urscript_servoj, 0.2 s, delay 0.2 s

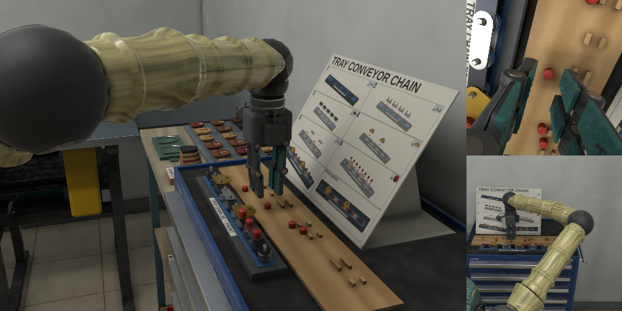R joints 121 33 66 95 -65 -83 -42, 770 -108 1023, 0 -1 -100, 99 13 0, 26. Torso joints 537. Camera 569 -935 1400, 15 92 -35, 99 -17 -1
servoj([2.1069, 0.5794, 1.1518, 1.6608, -1.1390, -1.4432, -0.7389])
rq_move(195)
set_torso([0.537])

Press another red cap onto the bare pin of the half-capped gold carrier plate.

servoj([2.0990, 0.5708, 1.1463, 1.6564, -1.1451, -1.4272, -0.7365])
